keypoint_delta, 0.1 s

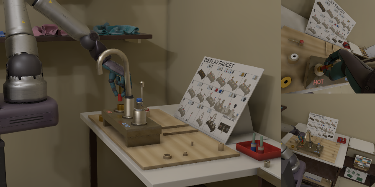R -79 330 1612, 0 100 0, 100 0 -7, 10, tips 16 32 124, 24 57 125, 7 57 125, -10 43 56, -22 42 51. Base. Camera 479, 0 20 98, 100 0 0

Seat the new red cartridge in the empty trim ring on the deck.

R501502500510501500490501501t501511497i499494498m500495498r499499501l501499501 B500500500
